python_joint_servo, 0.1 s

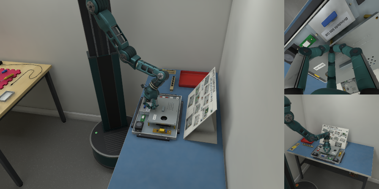R joints -38 29 52 -28 -110 -45, 423 209 70, 1 0 -100, 16 99 1, 10, tips 0 -14 151, 11 6 151, -12 7 151. Torso joints 825. Base. Camera 1478 -144 1043, -76 21 -62, 30 95 -5
arm.servo_j([-0.666, 0.504, 0.909, -0.482, -1.918, -0.786])
arm.gripper.move(0.010)
arm.move_thumb(0.000, -0.014, 0.151)
arm.move_index(0.011, 0.006, 0.151)
arm.move_middle(-0.012, 0.007, 0.151)
torso.move(0.825)
base.move(0.000, 0.000, 0.000)

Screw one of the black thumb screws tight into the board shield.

arm.servo_j([-0.705, 0.409, 1.072, -0.634, -1.770, -1.174])
arm.gripper.move(0.013)
arm.move_thumb(0.000, -0.016, 0.151)
arm.move_index(0.012, 0.007, 0.151)
arm.move_middle(-0.014, 0.008, 0.150)
